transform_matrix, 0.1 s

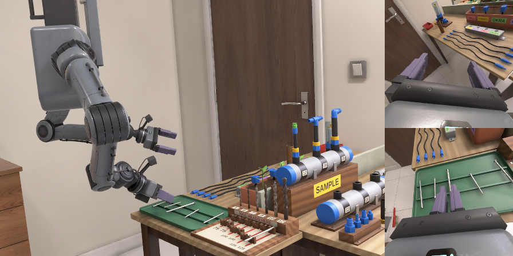R 293 -188 842, 73 37 -57, 45 -89 0, 12. L 375 181 957, 94 -1 -35, -19 -85 -50, 94. Base. Camera 143 -1583 1294, 18 97 -15, 98 -19 -7
right matrix: 0.511 0.450 0.733 0.293 0.257 -0.893 0.369 -0.188 0.821 0.000 -0.572 0.842; gripper: 0.012
left matrix: 0.288 -0.193 0.938 0.375 -0.531 -0.847 -0.011 0.181 0.797 -0.495 -0.347 0.957; gripper: 0.094
base: 0.000 0.000 0.000

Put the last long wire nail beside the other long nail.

right matrix: 0.509 0.457 0.730 0.294 0.262 -0.890 0.374 -0.189 0.820 0.001 -0.572 0.841
left matrix: 0.288 -0.193 0.938 0.375 -0.531 -0.847 -0.011 0.181 0.797 -0.495 -0.346 0.957
